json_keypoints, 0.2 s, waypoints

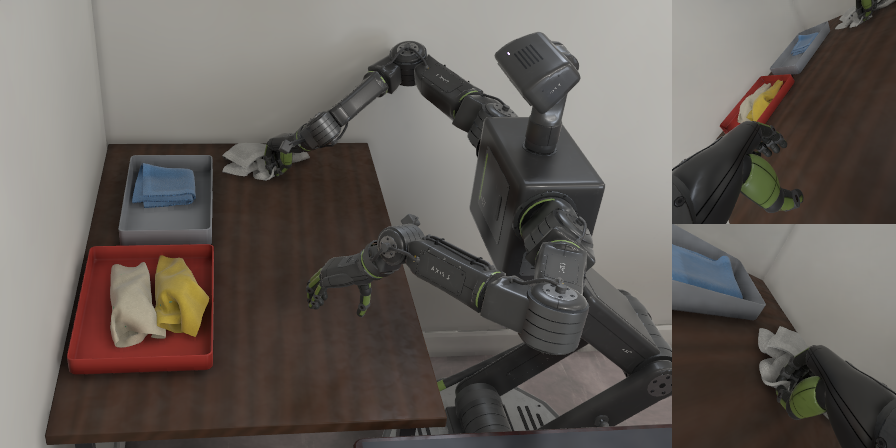R 513 -428 814, 11 -13 -99, 64 -75 17, 0, tips 16 46 120, 21 60 124, 5 59 123, -12 61 122, -28 63 109. L 431 200 903, 0 -6 -100, -85 53 -3, 64, tips 15 -7 124, 21 -86 125, 4 -86 125, -13 -87 121, -28 -89 109. Base. Camera 647 1441 1935, -13 -82 -56, -99 12 6
{"right": {"points": [499.1, -412.8, 932.7, 506.3, -420.4, 812.7, 519.1, -435.4, 816.1], "thumb": [16.3, 46.1, 119.6], "index": [21.1, 59.7, 123.6], "middle": [4.5, 59.4, 122.8], "ring": [-12.4, 60.9, 121.6], "little": [-27.6, 63.0, 109.1]}, "left": {"points": [431.0, 207.1, 1022.5, 395.6, 222.2, 901.3, 467.0, 178.0, 904.1], "thumb": [14.7, -7.2, 124.2], "index": [21.3, -86.2, 125.1], "middle": [3.7, -86.3, 125.0], "ring": [-12.6, -86.6, 121.4], "little": [-27.7, -88.8, 109.4]}, "base": [0.0, 0.0, 0.000]}

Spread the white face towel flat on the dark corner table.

{"right": {"points": [499.1, -411.2, 932.3, 507.1, -420.5, 812.6, 519.9, -435.5, 816.2], "thumb": [18.7, 64.0, 110.7], "index": [20.1, 46.2, 119.1], "middle": [4.4, 54.5, 121.9], "ring": [-12.4, 58.5, 121.6], "little": [-27.6, 60.5, 109.1]}, "left": {"points": [430.8, 207.4, 1022.6, 395.2, 222.5, 901.4, 467.0, 178.2, 904.2], "thumb": [14.7, -7.0, 124.2], "index": [21.2, -86.4, 125.1], "middle": [3.7, -86.5, 125.0], "ring": [-12.6, -86.8, 121.4], "little": [-27.4, -88.3, 109.5]}, "base": [0.2, 0.0, 0.000]}
